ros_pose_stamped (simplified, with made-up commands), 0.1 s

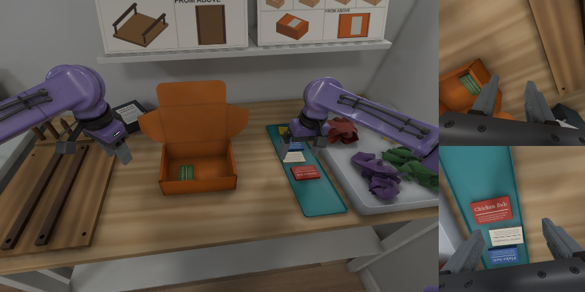R 538 -310 917, 0 0 -100, 0 100 0, 93. L 526 208 991, 9 0 -100, 59 81 5, 43. Base. Head -7 46. Camera 130 -10 1399, 69 -8 -72, -12 -99 0
right_pose: {position: {x: 0.5376, y: -0.3097, z: 0.9171}, orientation: {x: 0.002, y: 1.000, z: 0.000, w: 0.001}}
right_gripper: {position: 0.0931}
left_pose: {position: {x: 0.5260, y: 0.2080, z: 0.9909}, orientation: {x: 0.311, y: 0.949, z: 0.011, w: 0.042}}
left_gripper: {position: 0.0427}
base: {forward: 0.0000, left: 0.0000, turn_left: 0.000}
head: {pan: -0.122, tilt: 0.798}

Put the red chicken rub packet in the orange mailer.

right_pose: {position: {x: 0.5344, y: -0.3537, z: 0.9079}, orientation: {x: -0.001, y: 1.000, z: -0.001, w: 0.002}}
left_pose: {position: {x: 0.5257, y: 0.2080, z: 0.9906}, orientation: {x: 0.311, y: 0.949, z: 0.012, w: 0.042}}
head: {pan: -0.124, tilt: 0.798}
